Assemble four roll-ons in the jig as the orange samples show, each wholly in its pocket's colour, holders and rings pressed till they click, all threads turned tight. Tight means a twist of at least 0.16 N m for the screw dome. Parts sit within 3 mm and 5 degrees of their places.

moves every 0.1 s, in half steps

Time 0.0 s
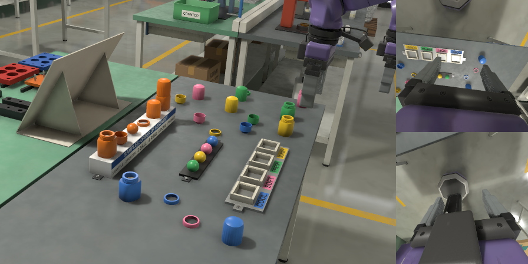C526 R646607570500600500541500591094e718536610 L572594494500600500459500409094e633511443

hold
R500504500 L500504500
R500518500e500518500 L500518500e500518500
R500536500e500536500 L500536500e500536500
R500556500e499552502 L500556500e499552502
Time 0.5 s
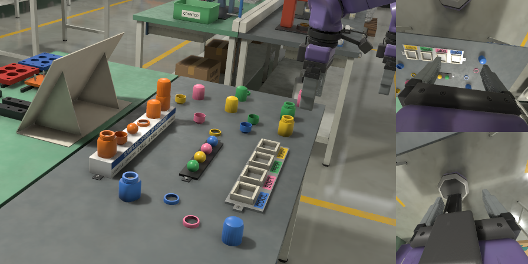C526 R646610569500600500540500591094e718538610 L572596494500600500459500409094e633513443

R500566500e497558501 L500566500e497558501
R500566500e497558501 L500566500e499558502
R500562500e499558502 L500562500e499558502
R500556500e500556500 L500556500e500556500
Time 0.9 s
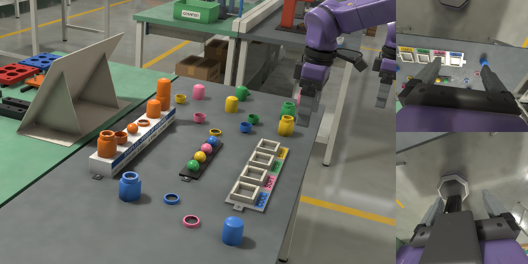C526 R646619570500600500541500591094e717547610 L572605494500600500459500409094e633522444

R500550500e500556500 L500550500e501556498
R500540500e504552498 L500540500e504552498
hold
hold
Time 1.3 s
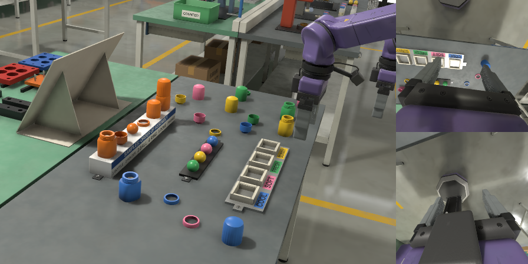C526 R646627570500600500540500591094e718555610 L572613494500600500459500409094e633530443

hold
hold
hold
hold
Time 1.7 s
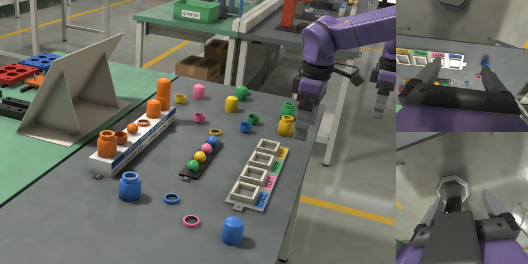C526 R646627570500600500540500591094e718556610 L572614494500600500459500409094e633531443

B504500496
B512500485
B524499471
R497502505 B535499457
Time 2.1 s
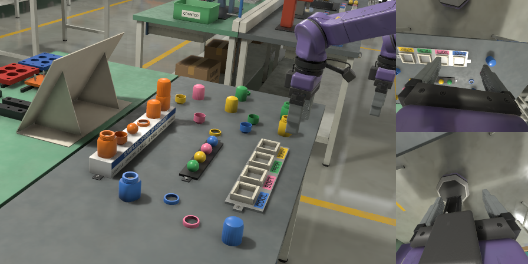C526 R646627575500600501545500589094e719556612 L568613503499600501454500411094e628531448

R496504507 L495504508 B545498446
B553497436
R501502503 B560496427
L501500506 B564495423
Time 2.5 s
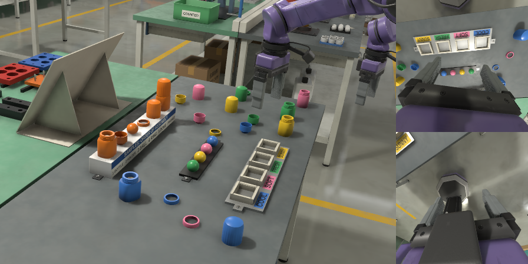C526 R644627597500600500561500579094e723556618 L554614541500600500438500421094e604531473

L501500506 B566495421
B566495422
B563496425
B559496430
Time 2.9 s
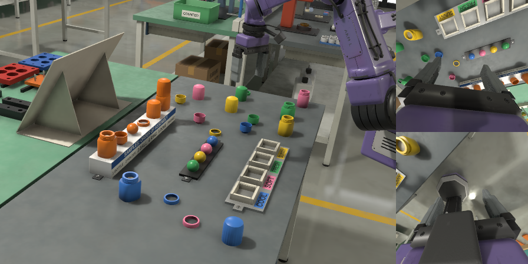C526 R647627623500600500577500564094e729556626 L547614589500600500423500437094e581531511

B552497438
B544497448
L500498496 B533498460
B522499473
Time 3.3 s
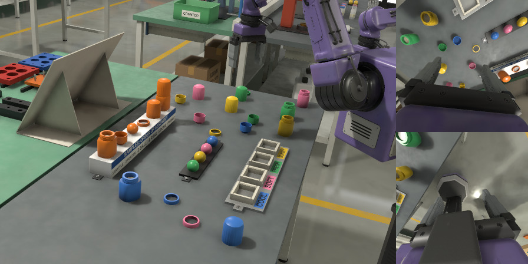C526 R653628638500600500585500552094e735556630 L549614619500600500414500448094e571531540

B511499489
R498496492 L499496490 B503499502
B500499515
B500499527
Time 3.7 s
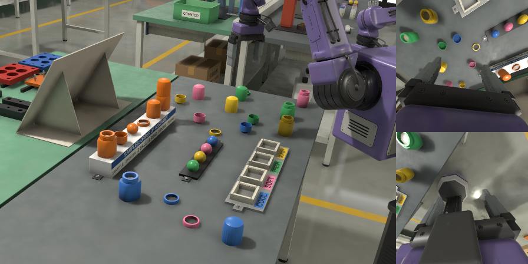C526 R650627639500600500585500553094e733556632 L547613617500600500415500447094e569531542

R497500501 L497502498 B502499540
B503499552
R496500502 L497502498 B503499563
B503499571
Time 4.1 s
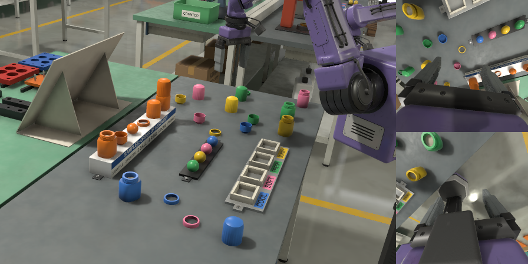C526 R633627638500600500575500566094e718556642 L534614601500600500424500435094e568531531

R498498496 B503499577
L499498497 B504499580
B504499582
B504499581
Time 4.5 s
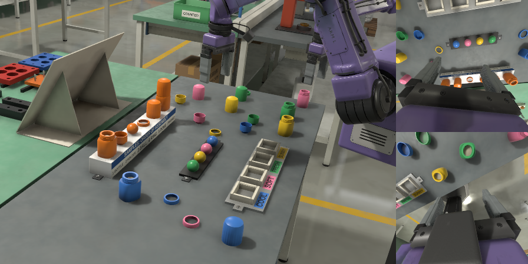C526 R609627631500600500559500581094e692556654 L521614572500600500441500419094e570531512

B504499579
B504499573
B503499566
L502500501 B503499556
